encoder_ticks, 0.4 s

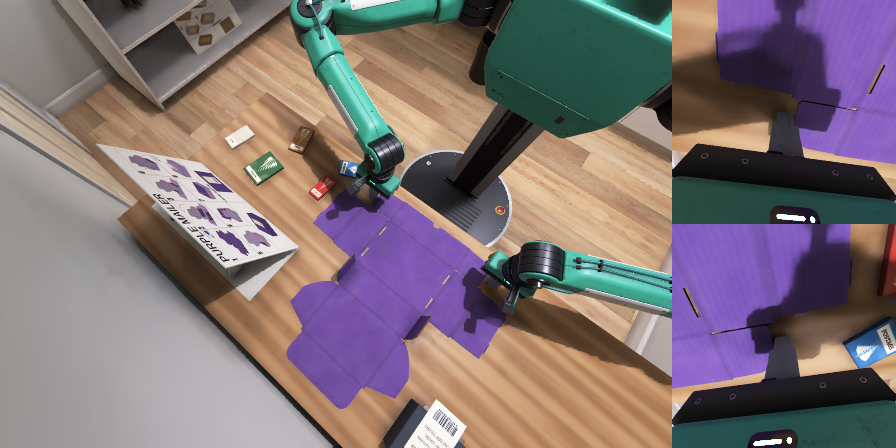R joints 82 46 -100 115 -102 78 -109, 498 -194 832, 0 -1 -100, -1 -100 1, 0. L joints 77 47 -93 115 76 -82 68, 502 198 832, 0 0 -100, 0 -100 0, 0. Torso joints 604. Base. Camera 864 -19 1628, -26 -23 -94, -65 76 -1
2986,2577,905,3361,885,2940,812,0,2920,2586,989,3351,2916,1112,2824,0,604,0,0,2048

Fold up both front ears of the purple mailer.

2991,2559,912,3363,892,2949,829,0,2925,2568,995,3353,2925,1099,2841,0,603,0,0,2048
